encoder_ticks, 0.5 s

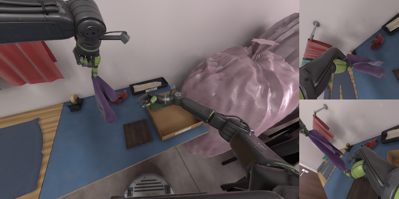R joints 52 29 -66 73 143 -45 -7, 496 29 980, -52 84 -16, 85 53 -1, 12, tips 15 28 125, 15 66 126, 6 44 74, -10 40 66, -22 39 59. L joints 132 33 -112 102 86 -100 83, 484 211 1193, -12 25 -96, -88 -48 -1, 0, tips 17 -44 125, 16 -55 126, 6 -45 63, -10 -43 56, -22 -42 50. Torso joints 454. Base. Head -3 46. Camera 104 -4 1424, 69 -4 -72, -5 -100 0
2638,2383,1301,2883,3676,1530,1973,12,15,28,125,15,66,126,6,44,74,-10,40,66,-22,39,59,3552,2419,772,3209,3028,912,2987,0,17,-44,125,16,-55,126,6,-45,63,-10,-43,56,-22,-42,50,454,0,0,2048,2015,2572

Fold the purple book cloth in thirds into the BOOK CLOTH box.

2638,2384,1301,2884,3676,1531,1973,12,15,28,124,15,67,125,6,43,74,-10,40,66,-21,39,59,3542,2393,768,3165,3054,868,3056,0,17,-66,117,20,-33,118,6,-45,63,-10,-43,56,-21,-41,51,454,0,0,2048,2014,2572
